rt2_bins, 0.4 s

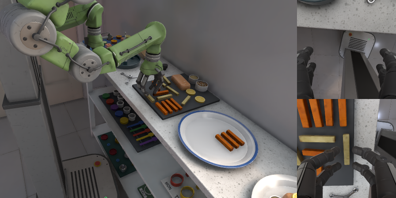R 364 -89 53, 0 0 -100, -99 -15 0, 22, tips 18 -19 147, 18 19 147, -18 19 146, -18 -19 146. L 183 188 70, 0 0 -100, 22 -98 0, 126, tips 18 74 147, 18 -74 147, -18 -74 147, -18 74 147. Base. Camera 30 -806 565, 35 74 -58, 93 -37 9

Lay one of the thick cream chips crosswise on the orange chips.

0 128 127 115 128 128 130 210 128 128 128 128 128 128 128 128 128 128 128 128 128 128 128 128 128 128 0 128 128 128 128 128 128 128 128 128 128 128 128 128 128 128
